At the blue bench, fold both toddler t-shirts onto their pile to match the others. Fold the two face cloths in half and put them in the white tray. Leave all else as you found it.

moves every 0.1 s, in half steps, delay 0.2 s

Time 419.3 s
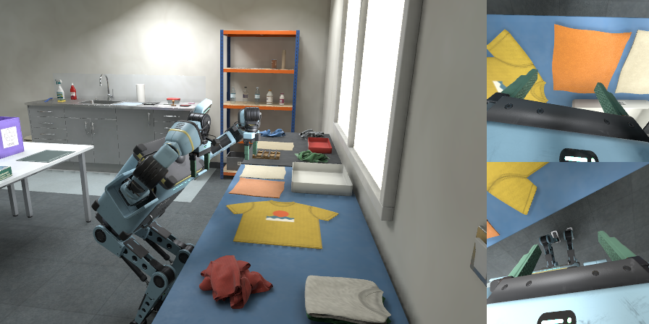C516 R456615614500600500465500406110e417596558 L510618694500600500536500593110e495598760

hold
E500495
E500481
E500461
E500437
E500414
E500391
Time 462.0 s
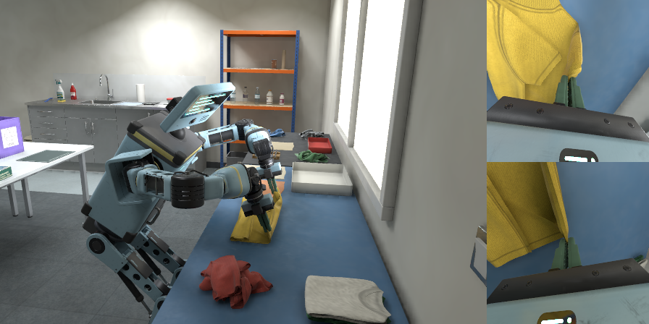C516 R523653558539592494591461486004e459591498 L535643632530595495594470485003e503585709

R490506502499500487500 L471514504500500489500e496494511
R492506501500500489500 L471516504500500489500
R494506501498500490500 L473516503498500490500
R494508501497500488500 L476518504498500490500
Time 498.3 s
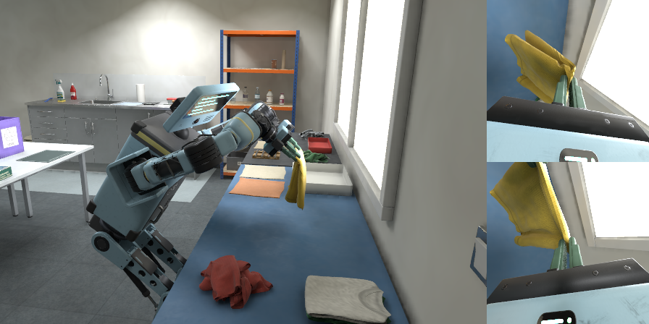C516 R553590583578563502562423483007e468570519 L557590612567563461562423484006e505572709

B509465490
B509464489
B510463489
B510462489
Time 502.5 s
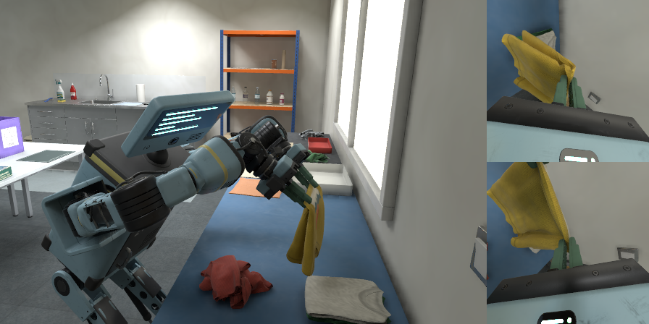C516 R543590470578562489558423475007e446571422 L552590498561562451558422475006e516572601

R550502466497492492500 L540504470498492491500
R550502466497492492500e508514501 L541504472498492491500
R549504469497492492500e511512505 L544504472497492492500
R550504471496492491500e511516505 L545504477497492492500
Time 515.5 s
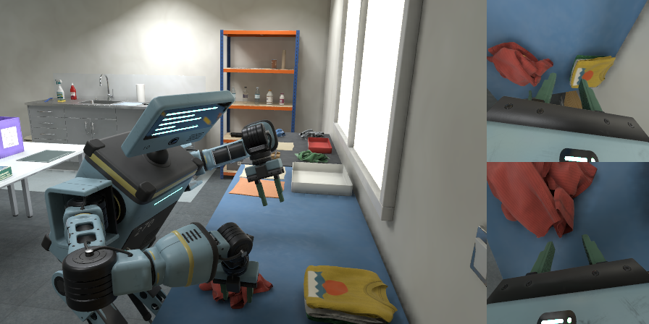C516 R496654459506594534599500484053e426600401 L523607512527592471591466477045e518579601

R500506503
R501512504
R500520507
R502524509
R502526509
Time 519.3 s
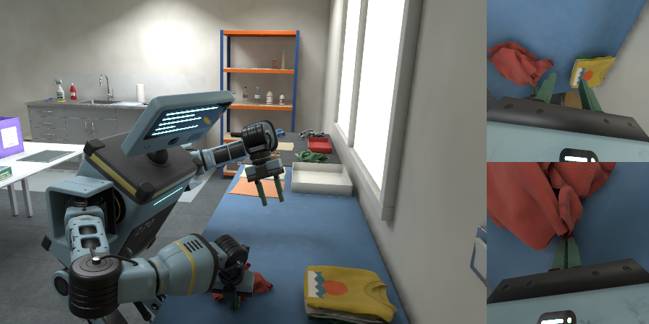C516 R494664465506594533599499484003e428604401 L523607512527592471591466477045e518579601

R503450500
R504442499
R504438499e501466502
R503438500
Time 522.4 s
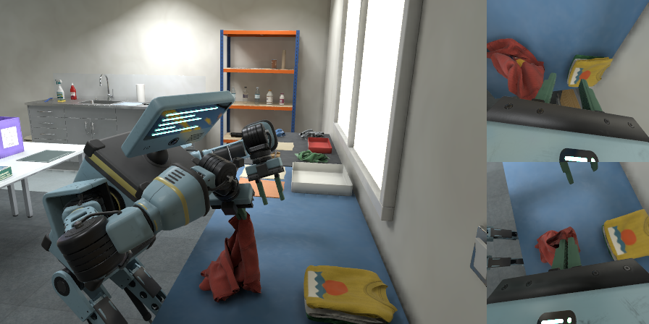C516 R499605483528577557595484474003e427586403 L523607514528590468592465482045e518580605

R515424511521512492500 L509496516483488500500
R517426510521512492500e497484502 L509496516483488500500e493508538
R517426510521512492500 L509496516483488500500
R518424507520512490500 L507494517483488500500
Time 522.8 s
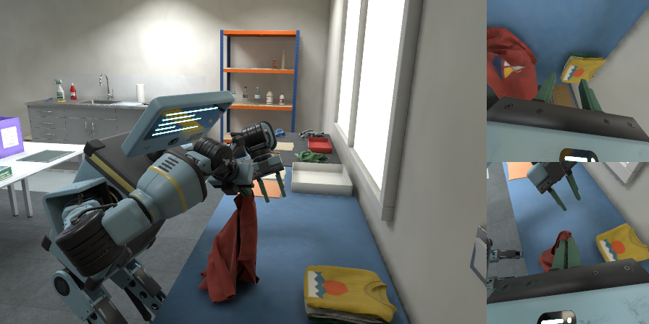C516 R503586486539564566591484462003e427583404 L526606518532585457593464497045e517583613

R518426504520512490500 L509494516482490503500
R518426501521514492500e498484504 L509494516481492504500
R520426500521516492500e492480503 L509494516478494504500
R522426499520518490500 L509494516476496505500
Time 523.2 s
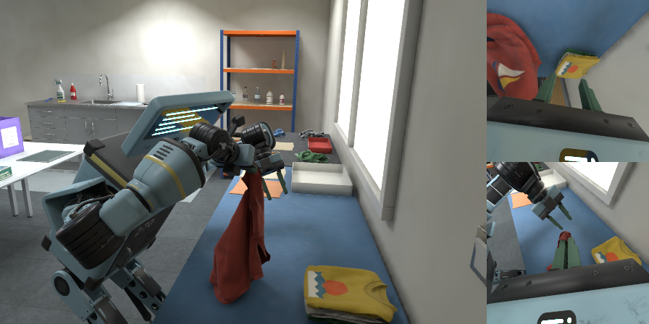C516 R507570487549551571586485451003e427580405 L527605522535579449593466510045e516586621

R523426498520518490500 L508494514476496508500
R522424496520518490500 L509494513476496508500
R524428495518518491500e500474510 L511494515476496508500
R526426495518518491500e499470513 L511492515475496506500
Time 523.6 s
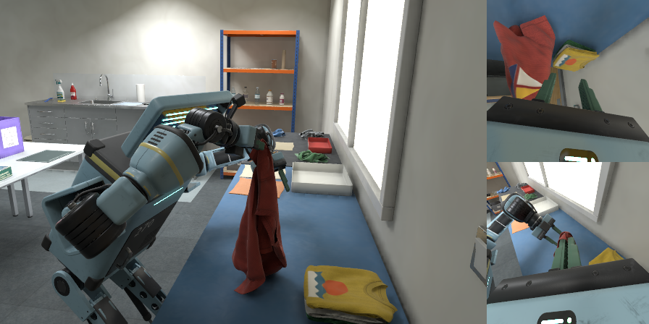C516 R511553487561536570578488438003e427575406 L529603525533570437594473519045e513591630

R528428494518518491500e503472515 L511492515475498506500
R528428494520518490500e505472516 L511492515476498508500
R530426493520518490500e509474518 L511492515476496508500
R528430492518516491500e519484519 L509492513476496508500
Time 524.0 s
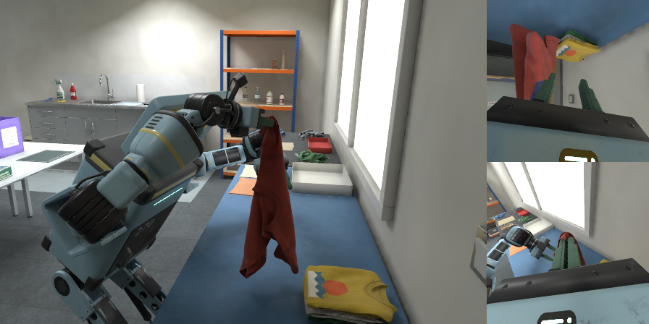C516 R517539486571524566569492428003e427569409 L531602528532560427595481526045e509597639

R524444495514514492500e516488515 L510492510481498504500
R516464495511510495500e508488511 L508496507488498504500
R509482496 L504498505494498502500
R502494499502502499500
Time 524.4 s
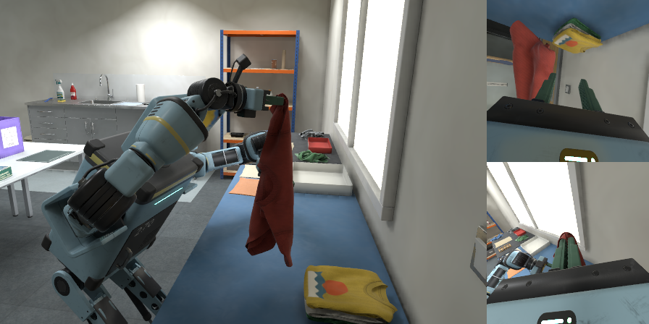C516 R523524485580510559559499419003e431565413 L534600530531548418595491531045e504600646

hold
hold
hold
B499501501
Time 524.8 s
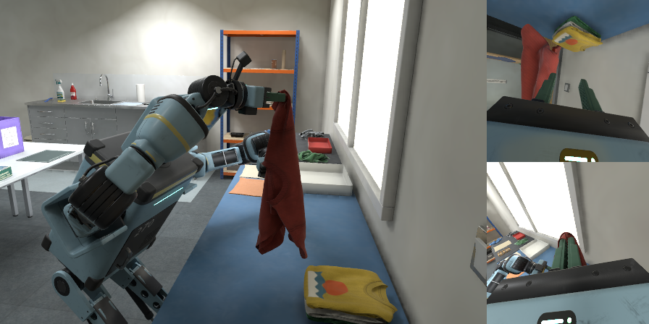C516 R524522485581509558558500418003e431564414 L534600531531547417595492531045e503601647

B497506503
B495512507
B492517511
B490522514
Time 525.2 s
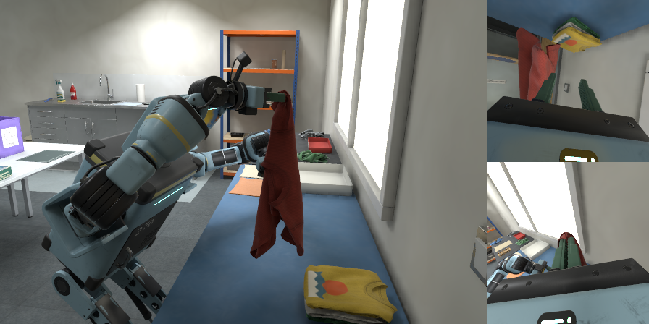C516 R524522485581509558558500419003e431564415 L534600532532547418595492532045e503601649

B488527517
B486530519
B484533521
B484534521
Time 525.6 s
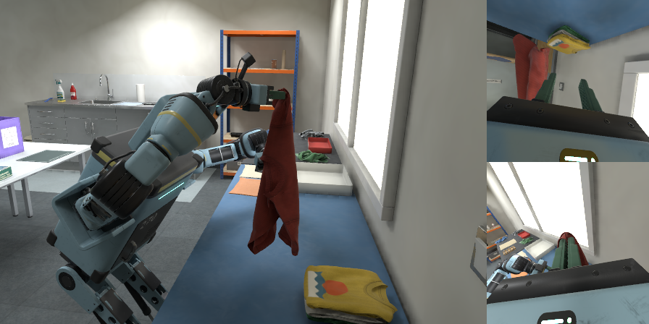C516 R525522501578509561562500421003e436564427 L534600548535547419593492536045e498601663

B484535522
B484534522
B484532521
B486530518
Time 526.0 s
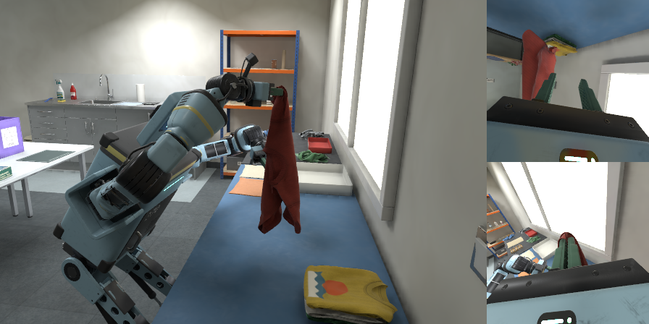C516 R527522530574509567567500426003e442564446 L531600577541547422590492543045e488601686

B488526516
B490522514
B492517511
B495511507
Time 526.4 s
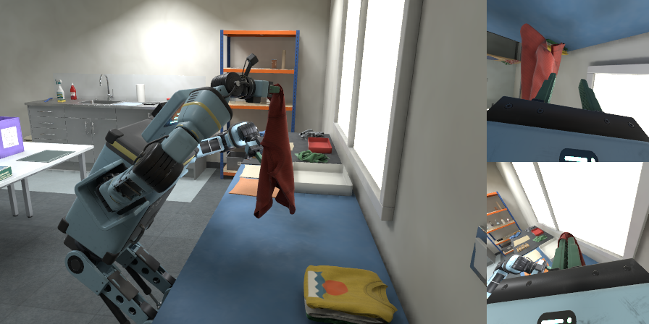C516 R526522551570509571571500430003e446564463 L528600599545547424588492547045e478601706

B498505503
hold
hold
hold
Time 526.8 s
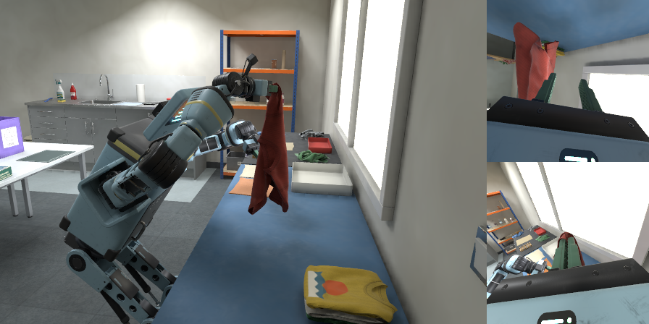C516 R525522558569509572572500431003e448564471 L527600606547547425587492549045e474601714

hold
L500500500
hold
hold
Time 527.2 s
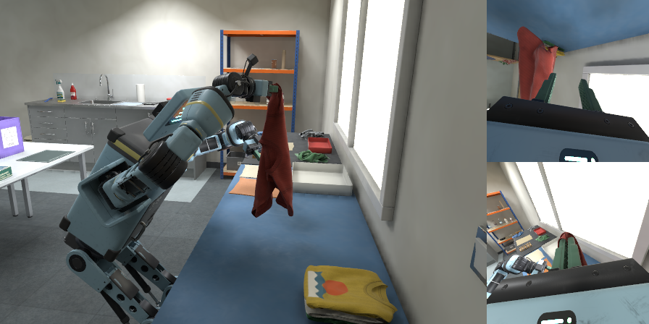C516 R525522558569509572572500431003e448564470 L527600605546547425587492549045e474601713

hold
E501499
E509486
E525459
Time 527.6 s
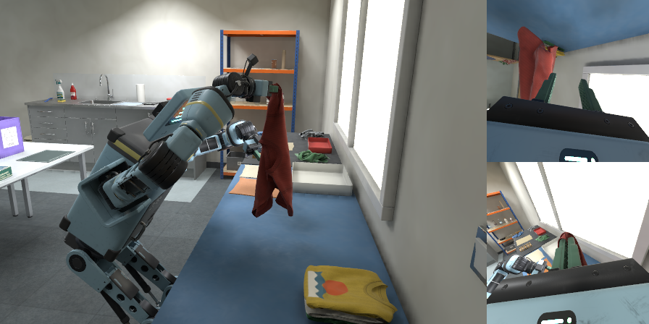C516 R526522558569509572572500431003e448564470 L527600605546547425587492549045e474601713

E542430
E552413
E549418
E533444
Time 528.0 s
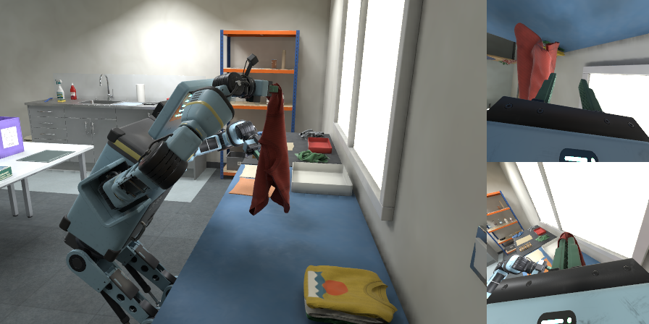C516 R526522558569509572572500431003e448564470 L527600605546547425587492549045e474601713

hold
hold
hold
hold
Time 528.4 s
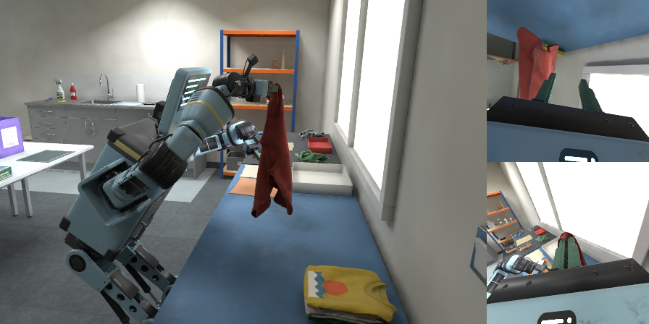C516 R526522558569509572572500431003e448564470 L527600605546547425587492549045e474601713

hold
hold
hold
hold
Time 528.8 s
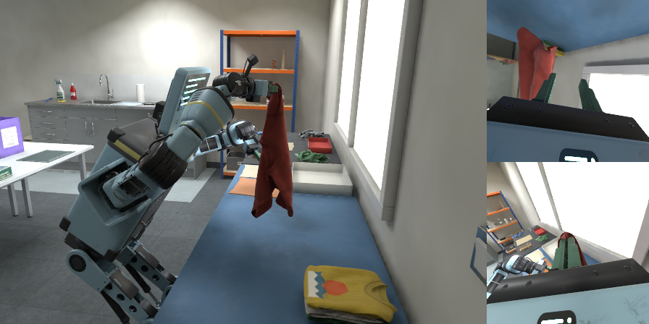C516 R526522558569509572572500431003e448564470 L527600605546547425587492549045e474601713

hold
hold
hold
hold
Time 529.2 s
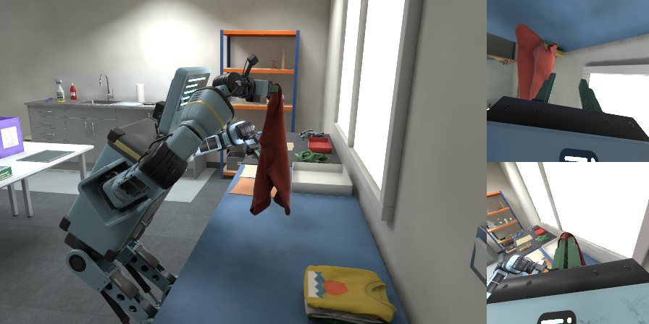C516 R526522558569509572572500431003e448564470 L527600605546547425587492549045e474601713

hold
hold
hold
hold
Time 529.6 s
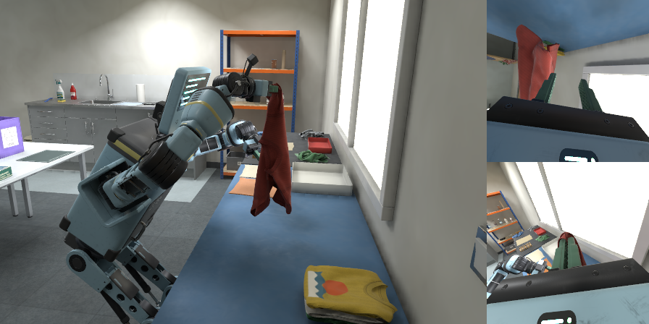C516 R526522558569509572572500431003e448564470 L527600605546547425587492549045e474601713

hold
hold
hold
hold
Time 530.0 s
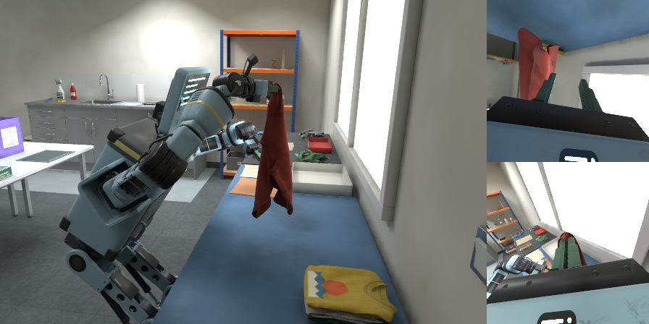C516 R526522558569509572572500431003e448564470 L527600605546547425587492549045e474601713

hold
hold
hold
hold
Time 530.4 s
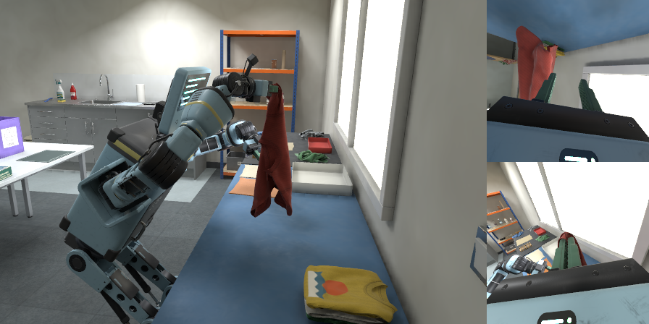C516 R526522558569509572572500431003e448564470 L527600605546547425587492549045e474601713

hold
hold
hold
hold
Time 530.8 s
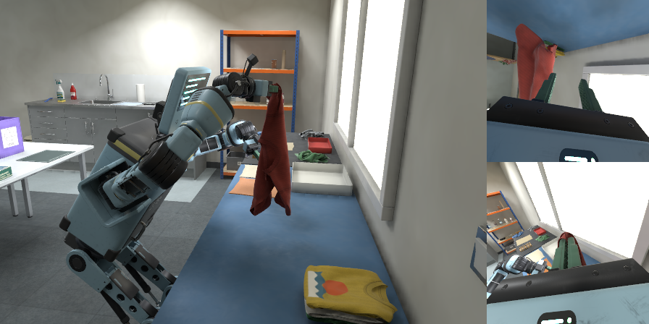C516 R526522558569509572572500431003e448564470 L527600605546547425587492549045e474601713

hold
hold
hold
hold
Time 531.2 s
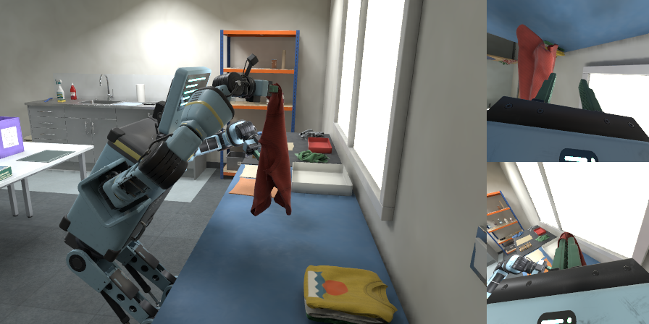C516 R526522558569509572572500431003e448564470 L527600605546547425587492549045e474601713

hold
hold
hold
hold
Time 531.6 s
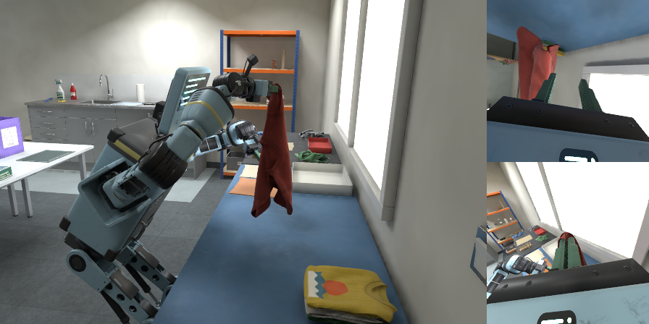C516 R526522558569509572572500431003e448564470 L527600605546547425587492549045e474601713

hold
L486510492498502500503
L472522483494504499505
L461532473492506499500
L455538465490508500504
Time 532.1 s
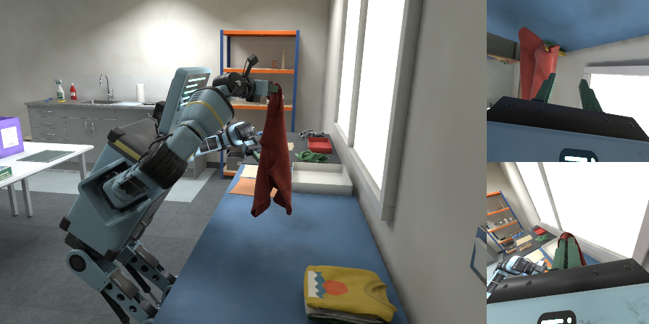C516 R526522558569509572572500431003e448564470 L525601604546546424587493548050e474601714

L456542461489510498500
L460542460489510498503
L464540458489508498500
L469538455489508498503
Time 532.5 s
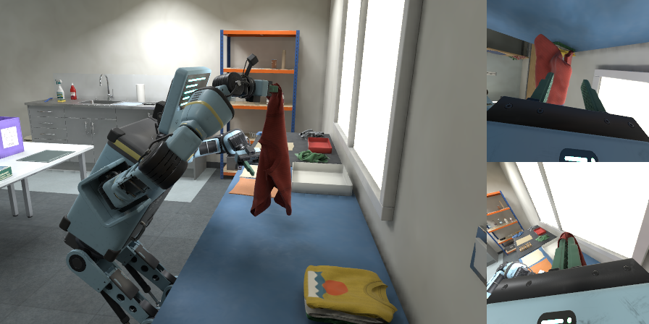C516 R525522558569509572572500431003e448564470 L517609597542541419590495544054e474606714

L473538454490508500500
L477536453490508500503
L479536453489510498500
L483534452489510498500e519544468
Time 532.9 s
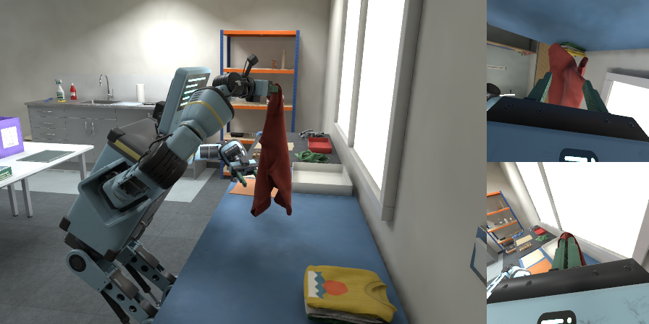C516 R526522558569509572572500431003e448564470 L510617588537533413592498539060e477614710

L487534452490506500500e518550464
L493534448489502498500e515562459
L501532447489496496500e513568447
L507530448489492498503e508572444
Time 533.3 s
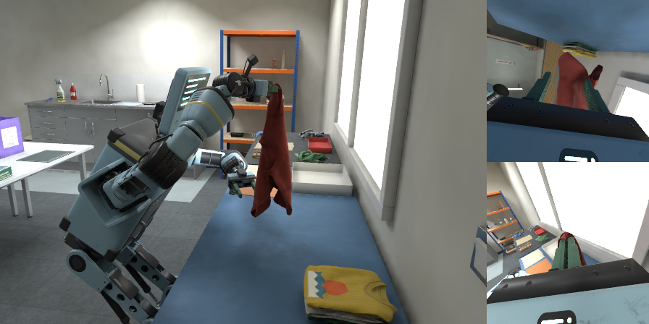C516 R526522558569509572572500431003e448564470 L506625577532526409594500533063e481624703

L511522457493492497500
L509516470496494499500
L506508487
hold
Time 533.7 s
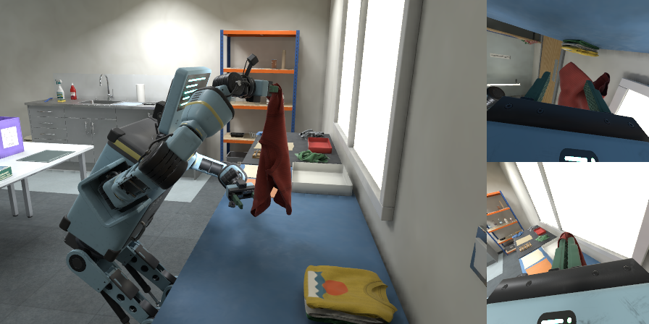C516 R526522558569509572572500431003e448564470 L507631565536518409593500537066e484639691

hold
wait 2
L504502489
L508504478
L514508467
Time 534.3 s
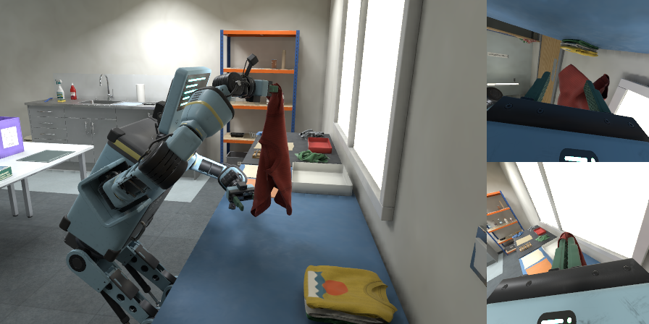C516 R526522558569509572572500431003e448564470 L508632564537518409593500538066e484641689

L517510460500500498503
L519510458
L519510460
L515508469
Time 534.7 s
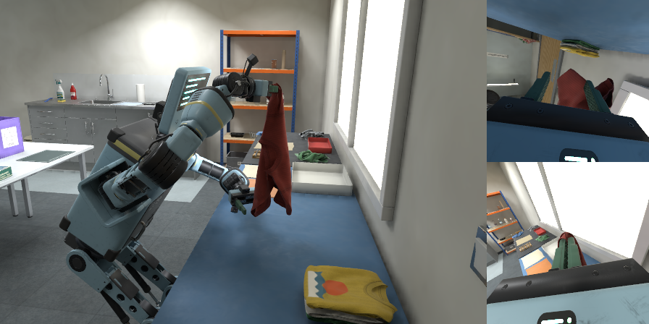C516 R526522558569509572572500431003e448564470 L510633558537517409593500538068e486643682

L508506478
L504504489
hold
hold
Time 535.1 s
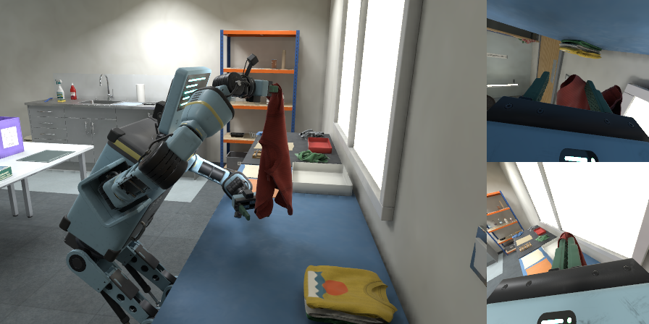C516 R526522558569509572572500431003e448564470 L514635551537517409593500538069e488645675

hold
L500500500500500500491
hold
hold
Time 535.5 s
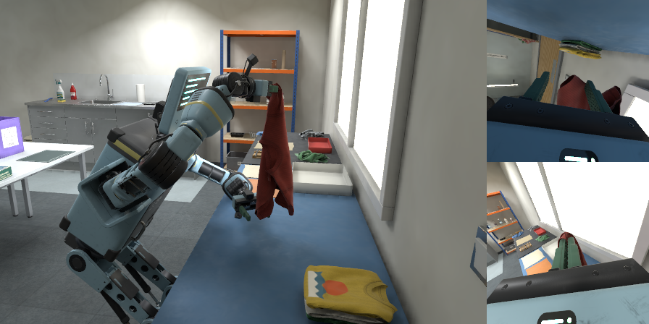C516 R526522558569509572572500431003e448564470 L514635550537517409593500538069e488645675

hold
L500500500500500500493
hold
L500500500500500500492
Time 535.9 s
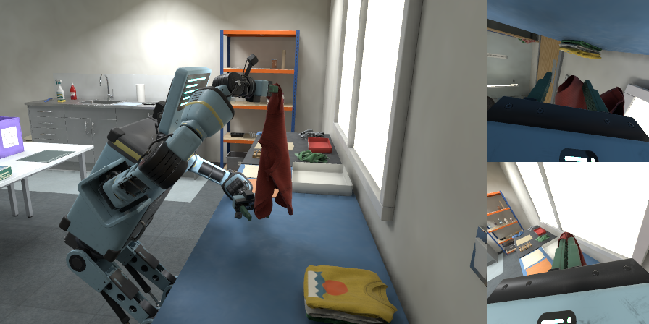C516 R526522558569509572572500431003e448564470 L514635550537517409593500538060e488645675

hold
L500500500500500500492
hold
hold
